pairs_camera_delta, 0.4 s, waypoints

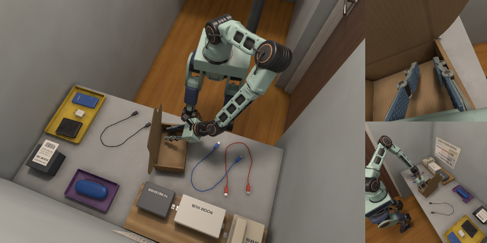R -64 60 1214, -72 13 68, 24 -88 42, 36. Base. Camera 1173, -3 -44 -90

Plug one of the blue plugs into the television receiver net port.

position x=-25 y=+97 z=-47 rotation rx=+0.3 ry=+1.3 rz=+3.7 | base forward=+0 left=+0 turn_left=+0.0
